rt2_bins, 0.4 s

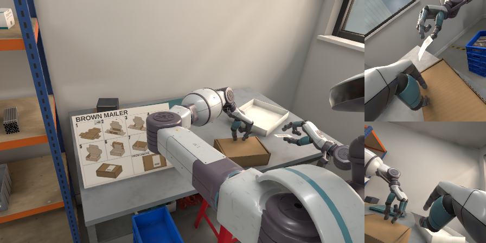R 656 -287 176, 76 38 -53, 58 -3 81, 10, tips 21 36 153, 23 79 154, 9 55 93. L 782 -127 94, -1 -1 -100, 8 100 -1, 10, tips 17 -36 153, 24 -79 155, 9 -54 93. Base. Camera -144 512 800, 81 -29 -51, -30 -95 6

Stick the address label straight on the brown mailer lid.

0 128 128 128 128 128 128 235 128 128 128 128 128 128 128 128 128 90 131 127 128 128 128 237 130 127 128 128 128 128 128 128 128 128 128 128
